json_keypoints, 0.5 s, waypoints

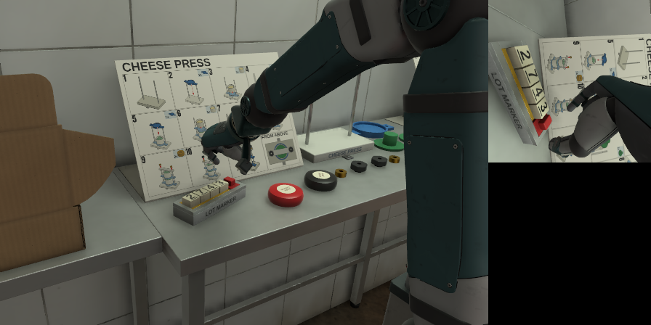R -51 -541 78, -48 -27 -83, 41 -91 6, 35, tips 15 13 124, 15 80 126, 6 44 70. Base. Camera 400 103 430, -55 -73 -40, -81 59 5
{"arm": {"points": [7.1, -509.0, 178.2, -61.8, -516.7, 76.5, -39.4, -566.3, 79.7], "thumb": [14.9, 12.7, 124.1], "index": [15.0, 80.1, 125.6], "middle": [6.1, 44.5, 70.4]}, "base": [0.0, 0.0, 0.000]}

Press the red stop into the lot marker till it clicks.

{"arm": {"points": [11.9, -487.1, 217.7, -57.2, -494.5, 116.1, -34.8, -544.3, 119.2], "thumb": [14.9, 12.8, 124.2], "index": [15.4, 80.9, 125.5], "middle": [6.1, 43.7, 73.9]}}
